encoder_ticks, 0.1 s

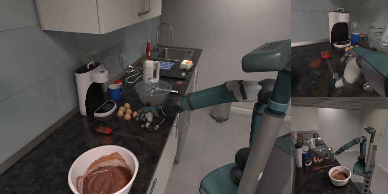R joints -41 -5 122 7 53, 432 376 82, 2 66 -75, 100 3 5, 29, tips 16 17 107, 16 77 108, 6 43 74. Torso joints 441. Camera -326 700 675, 80 -38 -47, -43 -90 1
1577,1995,3441,2130,2653,29,16,17,107,16,77,108,6,43,74,441

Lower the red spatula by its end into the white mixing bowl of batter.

1565,2057,3454,2060,2683,28,16,16,107,16,77,108,6,43,75,441
